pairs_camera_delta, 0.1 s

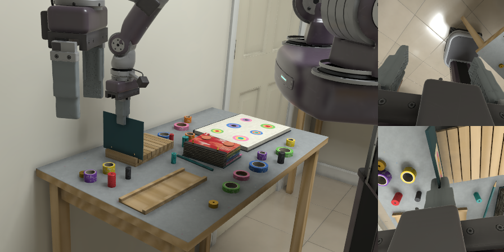R -195 -18 1210, -5 94 33, 53 -25 81, 2. L -147 -38 564, -6 95 32, 8 -32 95, 94. Base. Camera 515, 6 -95 -32

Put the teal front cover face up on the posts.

R: position x=+1 y=-9 z=-3 grip=-2 | L: rotation rx=+0.0 ry=+0.0 rz=+0.1 | base forward=+0 left=+0 turn_left=+0.0
